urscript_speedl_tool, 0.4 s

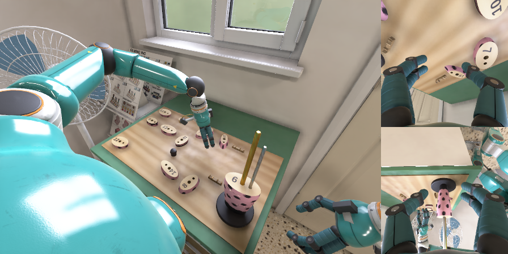R 261 442 177, -46 83 31, -56 0 -83, 64, tips 0 -41 145, 12 40 147, -12 40 147. L 66 481 525, 24 97 -1, -12 3 99, 67, tips 0 43 145, 12 -41 147, -12 -42 147. Base. Camera 564, -1 63 78, 100 1 0

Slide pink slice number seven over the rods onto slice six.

speedl(in_tool([0.000, 0.000, 0.000, 0.00, 0.00, 0.00]), a=5) # right
rq_move(124) # right
set_thumb([0.000, 0.000, 0.000]) # right
set_index([0.000, 0.000, 0.000]) # right
set_middle([0.000, 0.000, 0.000]) # right
speedl(in_tool([-0.001, 0.219, 0.069, -0.19, 0.18, -0.69]), a=5) # left
rq_move(118) # left
set_thumb([0.000, 0.000, 0.000]) # left
set_index([0.000, 0.000, 0.000]) # left
set_middle([0.000, 0.000, 0.000]) # left
set_base([0.000, 0.000, 0.000])
